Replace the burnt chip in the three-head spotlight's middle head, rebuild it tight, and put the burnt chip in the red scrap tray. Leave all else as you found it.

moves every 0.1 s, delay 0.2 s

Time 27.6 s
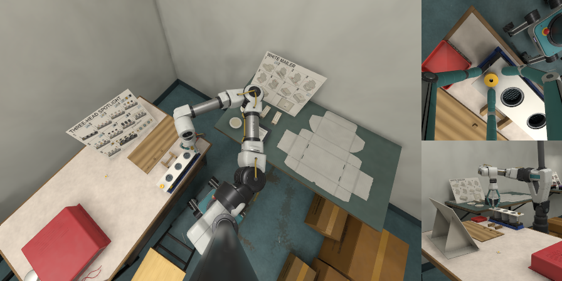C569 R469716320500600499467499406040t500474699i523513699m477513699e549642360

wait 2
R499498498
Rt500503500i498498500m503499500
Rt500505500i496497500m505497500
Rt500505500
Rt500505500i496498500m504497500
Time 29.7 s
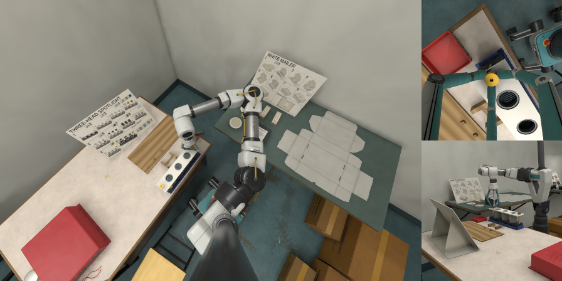C569 R470716320500600500504500400019t500484699i513509699m486508700e549643360

R500498498501419500500t500513496i485489494m519491493e502503500
R500499498501419500500t500515495i483488493m521490492
R499499498501419500500t500517494i481487491m523489490
R500499498500418500500i480488491m522488491e504503500
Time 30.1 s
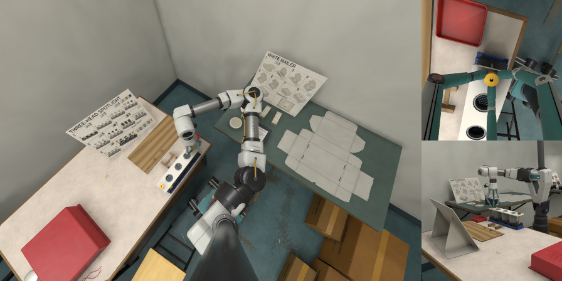C569 R470715320500600500578500437019t500484699i513508699m487508700e549643360

R500498499500418500500
R500498499500418500500
R500498498500419500500
R500498498500419500500e503504500
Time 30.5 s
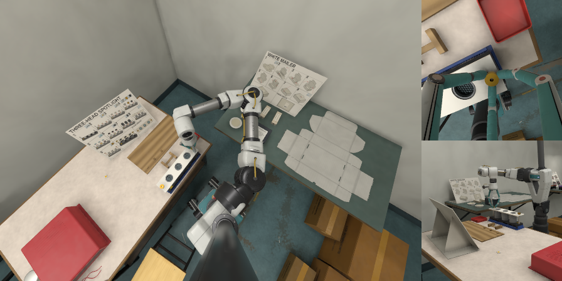C569 R470716320500600500598500519019t500484699i514508699m487508699e548645360

R500498498500418500500
R500498498500418500500
R500498498500418500500e503503500
R500498498500419500500
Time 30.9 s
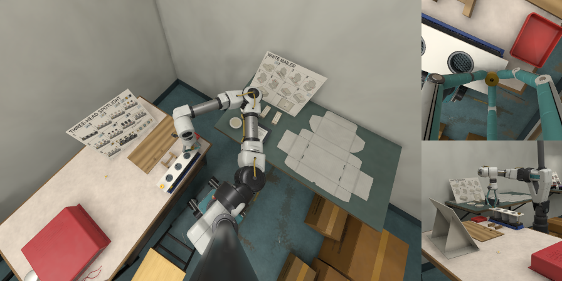C569 R470716320500600500549500587019t500484699i514508699m487509699e548646360

R500498498500419500500
R500498498500418500500e504503500
R500498499500418500500
R500498498500418500500
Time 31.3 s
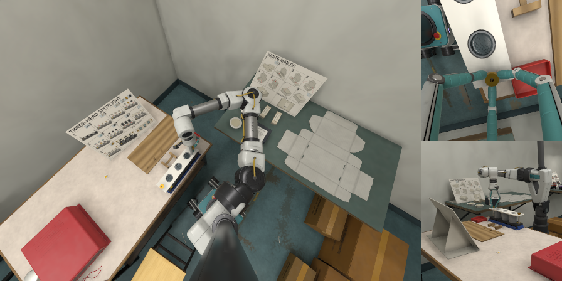C569 R470715320500600500465500594019t500485699i513509699m487509700e548647360

R500498498500419500500t500512496i484490493m517491493e504503500
R500498498500419500500t500504499i495497498m506497498
R500498498500422500500t500499500i501500500m500501500
R500498499500442500500t500499500i502500500m499501500
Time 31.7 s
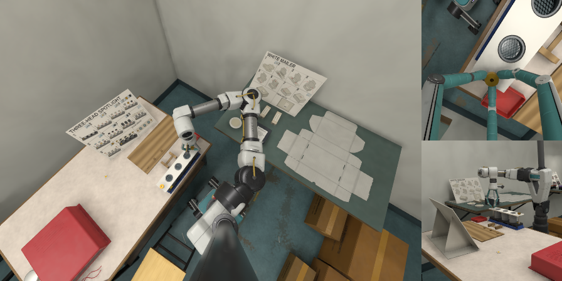C569 R469716320500600500406500534019t500484699i513509699m486509700e548648360

R500499499500470500500t500498500i502500500m499501500
R499499499500509500500t500498500i502501500m499501500e504499500
R499499499500541500500t500496500i504502500m497503500
R500499499500563500500t500496500m497502499
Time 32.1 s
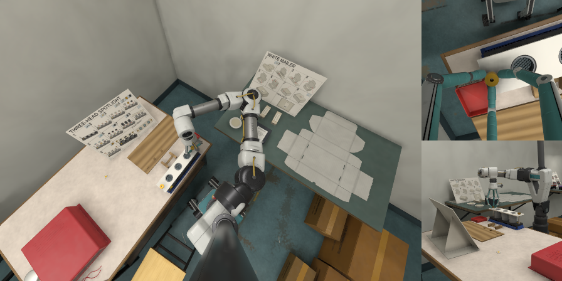C569 R469715320500600500401500489025t500482699i516510699m484510700e548648361

R500499498500574500500e503497499
R500499498500577500500i501500500m499500500
R500499498500578500500
R500499498500578500500
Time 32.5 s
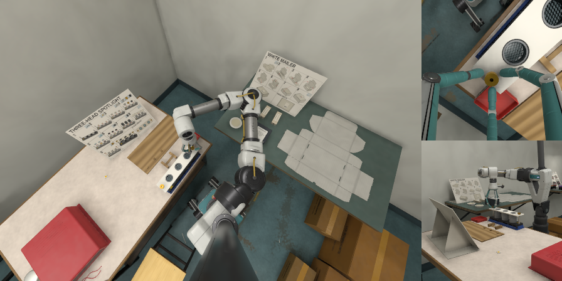C569 R469715320500600500418500557032t500478699i519512700m481512699e548647360

R500499499500579500500m500499500e503497499
R500499499500579500500
R500498499500579500500
R500499498500578500500
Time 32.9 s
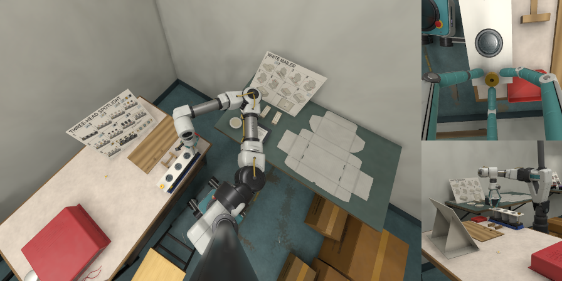C569 R469715320500600500487500599032t500478699i519511700m480511700e548646360

R500499499500578500500e503497499
R500499499500578500500
R500498499500578500500
R500498498500578500500e503496499
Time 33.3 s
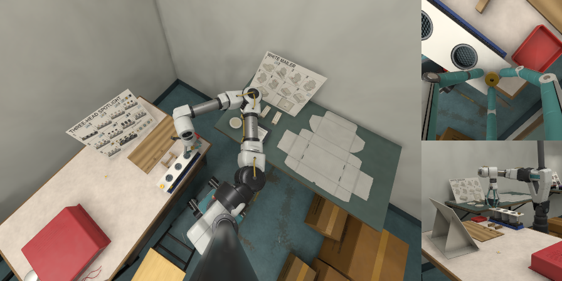C569 R469715320500600500565500576032t500478699i519511700m480511700e548646360

R500499498500579500500
R500499498500579500500
R500499498500579500500
R500499499500578500500e503498499
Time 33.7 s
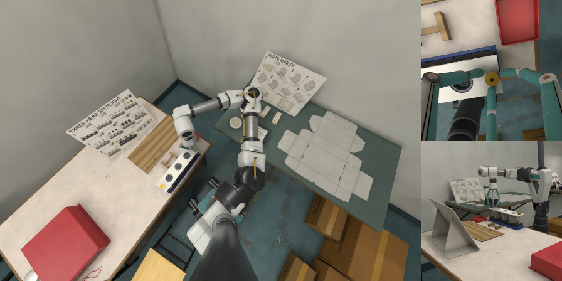C569 R469715320500600500600500503032t500478699i519511700m480511700e548644360

R500499499500578500500
R500499499500578500500e504495499
R500499499500578500500
R500499499500579500500
